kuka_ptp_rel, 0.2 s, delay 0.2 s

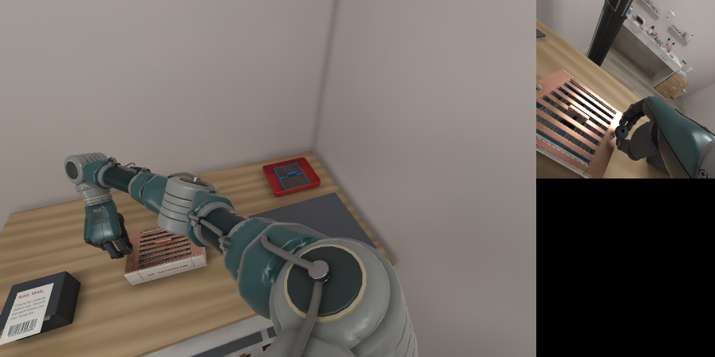R joints 62 22 -41 33 73 -112 -128, 586 -231 103, -1 -1 -100, -70 72 1, 18, tips 15 31 124, 24 65 125, 6 63 125, -10 43 55, -22 42 51. Torso joints 747. Base. Head -64 44. Camera 90 -78 692, 31 -65 -69, -90 -43 0

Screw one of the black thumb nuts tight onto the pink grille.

PTP_REL {A1 0.66, A2 -0.68, A3 -0.38, A4 -2.51, A5 -0.51, A6 0.62, A7 -1.58}
GRIP(2.8)
